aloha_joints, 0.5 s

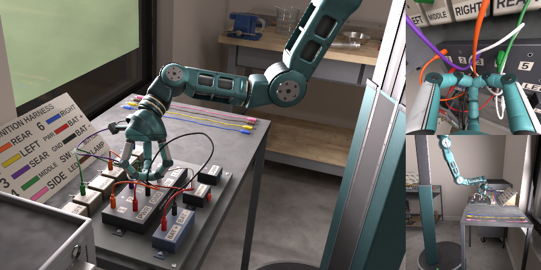R joints 3 14 83 45 -64 149, 520 114 875, -2 43 -90, -87 -45 -19, 1, tips 0 -10 136, 5 3 135, -9 5 136. Torso joints 759. Base. Camera 495 887 1397, -11 -88 -46, -99 9 6
[0.046, 0.248, 1.456, 0.791, -1.117, 2.595, 0.00, 0.000, -0.010, 0.136, 0.005, 0.003, 0.135, -0.009, 0.005, 0.136, 0.759, 0.000, 0.000, 0.000]

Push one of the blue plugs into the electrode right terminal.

[0.092, 0.133, 1.949, 0.566, -1.483, 2.250, 0.09, 0.000, -0.015, 0.137, 0.013, 0.007, 0.136, -0.014, 0.008, 0.136, 0.760, 0.000, 0.000, 0.000]
